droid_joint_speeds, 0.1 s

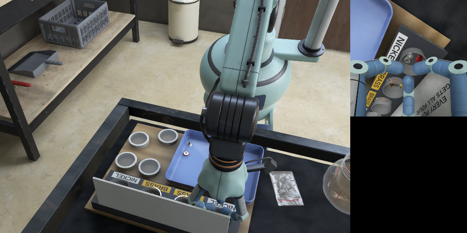R joints 6 33 77 2 57 3, 573 -61 63, 1 0 -100, 99 -17 1, 16, tips 0 -17 132, 14 8 132, -13 8 132. Torso joints 105. Base. Camera 982 -84 668, -74 -12 -66, -16 99 0

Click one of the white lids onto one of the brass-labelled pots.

[0.17, -0.31, 0.55, 0.05, -0.24, 0.04, 0.84, 0.000, 0.000, 0.000, 0.000, 0.000, 0.000, 0.000, 0.000, 0.000, 0.000, 0.000, 0.000, 0.00]
